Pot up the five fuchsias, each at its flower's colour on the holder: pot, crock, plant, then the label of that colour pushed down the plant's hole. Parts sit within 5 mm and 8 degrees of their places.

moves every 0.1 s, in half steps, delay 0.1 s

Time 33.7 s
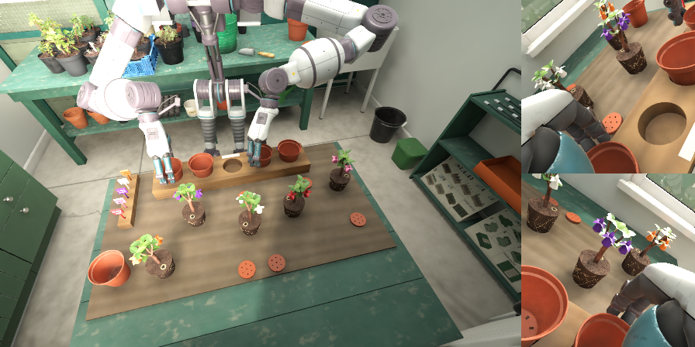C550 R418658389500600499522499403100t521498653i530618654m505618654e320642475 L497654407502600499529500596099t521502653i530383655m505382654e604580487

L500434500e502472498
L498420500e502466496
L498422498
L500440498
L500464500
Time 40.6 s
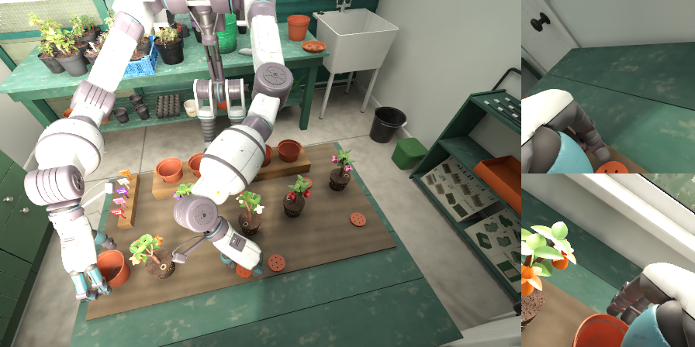C550 R395662303500600500523500403101t522498653i530619655m505620654e349619434 L487675305499600500405499530035t521482653i522407654m508446590e508598417

Rt500498500i500501500 Lm500500501
Li499493501m500500501
R500498494
Li500496500
Lt501500501i500497500
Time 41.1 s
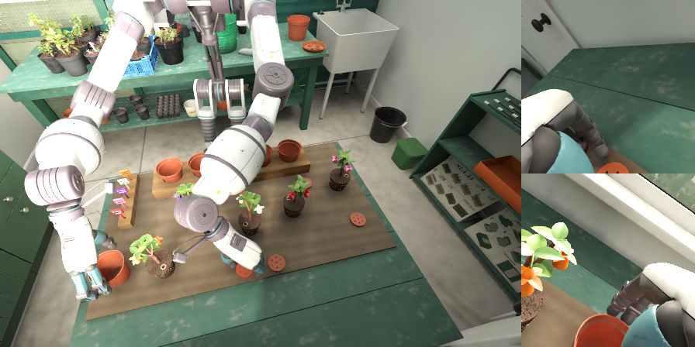C550 R396661302500600500523500403104t521496653i530620655m505620654e350619434 L487675305500600499405500530039t521482653i521400655m508446593e508598417

Li500498499
Lt500497500i500502499m500500499
Lt501492499i501507499m500500497
L502510500500500500500t500489499i501510500m500501496
Lt501490499i501508500m500500496
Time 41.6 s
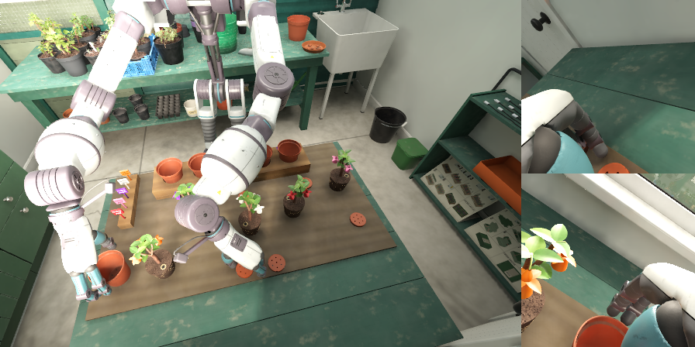C550 R396661302500600500523500403104t521496653i530620655m505620654e350619434 L487675305499600500405499530038t521482653i522402654m508446591e509598417

L504510500502500500500t501495500m500500496
L500510500502500500500t500501500i500502500m500500496
Lt500507500i500497500m500500496
L500502498500500500500m501500500
Lm500500503
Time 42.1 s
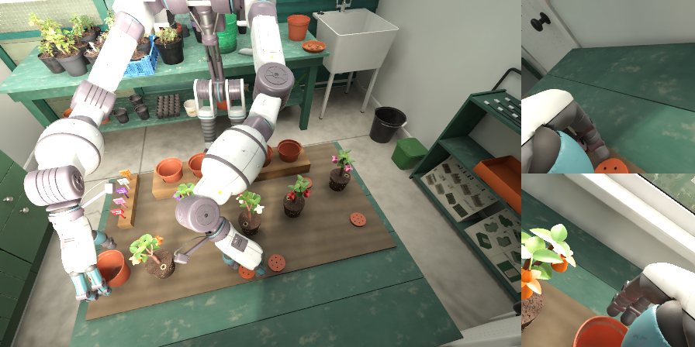C550 R396661302500600500523500403104t521496653i530620655m505620654e350619434 L488675305499600500405499530031t522477653i522405654m508446585e508598417

Lm500500505
hold
Lm500500503
Lt500495500i500501500
Lt500491500i500505500
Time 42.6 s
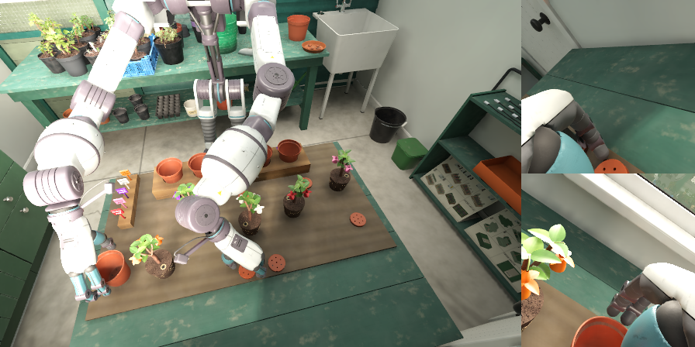C550 R396661302500600500523500403104t521496653i530620655m505620654e349619434 L488675305499600500405499530036t522481653i522403654m509446591e508598417

Lt500488500i500509500m500500497
Lt501489499i501510499m500500496
Lt500492499
Lt500492499i501508499m500500496
Lt500492499m500500496
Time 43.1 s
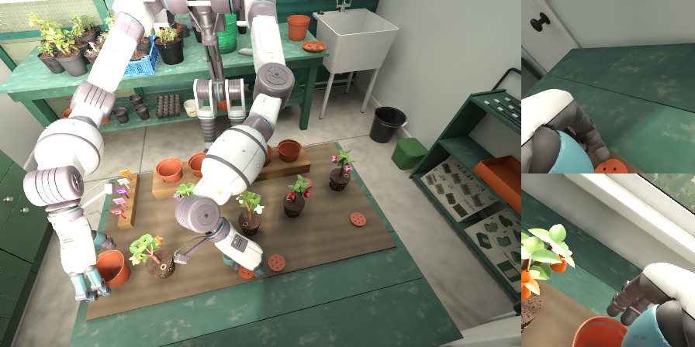C550 R396661302500600500523500403104t521496653i530620655m505620654e349619434 L488675305499600500405499530026t522474653i522407654m509446587e509598417

L500502500i501508499m500500496
Lt500491499i501509499m500500496
hold
Lm500499497
Rm500501500
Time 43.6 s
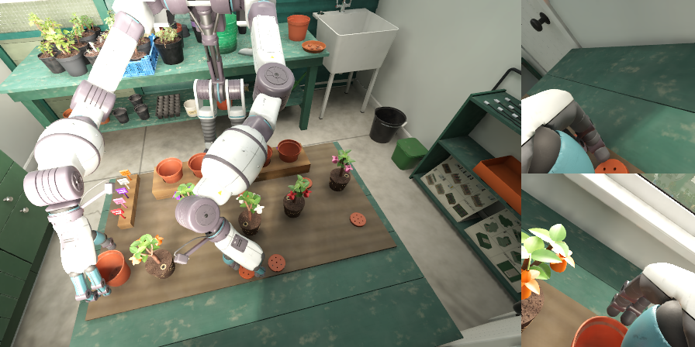C550 R396661302500600500523500403104t521496653i530620655m505620654e349619434 L488675305499600500405499530026t522473653i522407654m509446581e508598417

R500494500t500496500i500504500m500504500
R500484500t500495500i500505500m500505500 Lm500499498
R500468500
R500456502
R500450502
R500450502
